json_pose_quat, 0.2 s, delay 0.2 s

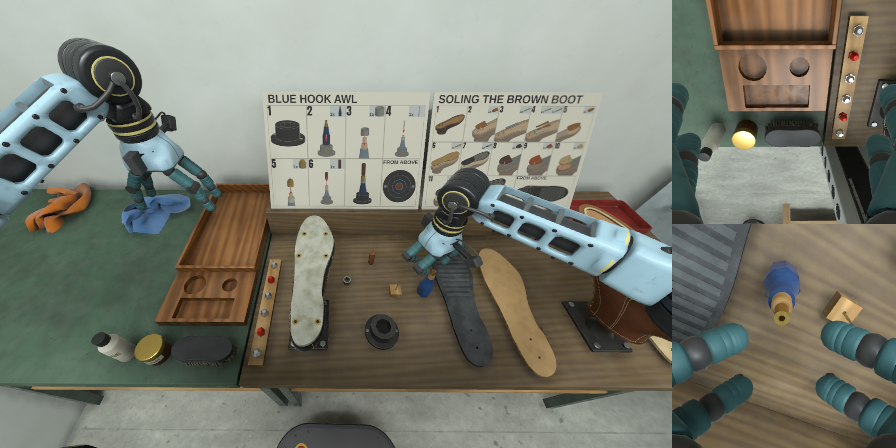R 473 -209 110, 0 1 -100, -50 87 1, 37, tips 19 -26 110, 19 27 112, -19 27 112, -19 -27 112. L 497 313 287, 0 0 -100, 0 -100 0, 112, tips 19 66 131, 19 -66 131, -19 -66 131, -19 66 131. Base. Camera 133 1 624, 67 1 -74, 2 -100 0
{"right": {"position": [0.473, -0.209, 0.110], "rotation": [0.001, -0.259, 0.966, 0.004], "gripper": 0.037, "thumb": [0.019, -0.026, 0.110], "index": [0.019, 0.027, 0.112], "middle": [-0.019, 0.027, 0.112], "ring": [-0.019, -0.027, 0.112]}, "left": {"position": [0.497, 0.313, 0.287], "rotation": [0.001, 1.000, 0.000, -0.001], "gripper": 0.112, "thumb": [0.019, 0.066, 0.131], "index": [0.019, -0.066, 0.131], "middle": [-0.019, -0.066, 0.131], "ring": [-0.019, 0.066, 0.131]}, "base": [0.000, 0.000, 0.000]}

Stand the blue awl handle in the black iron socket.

{"right": {"position": [0.472, -0.210, 0.109], "rotation": [0.002, -0.263, 0.965, 0.002], "gripper": 0.029, "thumb": [0.019, -0.023, 0.109], "index": [0.019, 0.022, 0.109], "middle": [-0.019, 0.022, 0.109], "ring": [-0.019, -0.022, 0.109]}, "left": {"rotation": [0.000, 1.000, 0.000, -0.001]}}
